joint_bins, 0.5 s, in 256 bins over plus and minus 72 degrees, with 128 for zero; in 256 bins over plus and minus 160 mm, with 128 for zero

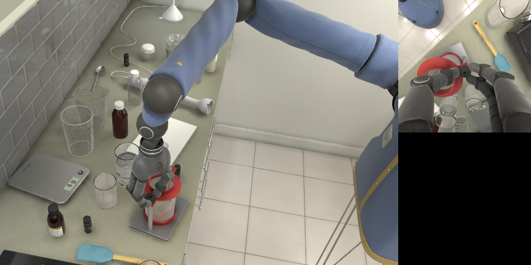R joints 104 8 -103 91 -79 13 123, 759 122 1078, 1 0 -100, 66 75 1, 16, tips 0 -23 175, 15 18 178, -15 14 177. Torso joints 772. Base. Camera 559 893 2022, 8 -75 -66, -98 -18 8

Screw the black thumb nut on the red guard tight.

137 126 117 130 139 136 80 2 128 128 128 128 128 128 128 128 128 128 128 128 128
